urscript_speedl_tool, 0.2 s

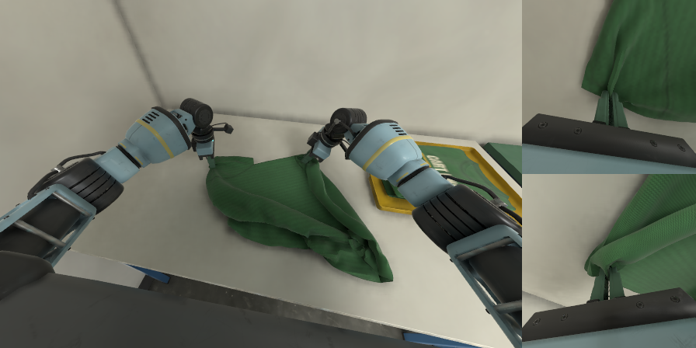R 168 455 475, -35 91 23, -37 9 -92, 5. L -185 472 467, 1 100 0, 16 0 -99, 4. Base. Head 9 49. Camera 487, 0 75 66, 100 0 0

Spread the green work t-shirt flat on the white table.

speedl(in_tool([0.000, 0.000, 0.000, 0.00, 0.00, 0.00]), a=5) # right
rq_move(241) # right
speedl(in_tool([0.000, 0.000, 0.000, 0.00, 0.00, 0.00]), a=5) # left
rq_move(242) # left
set_base([0.000, 0.000, 0.00])
set_head([0.00, 0.00])
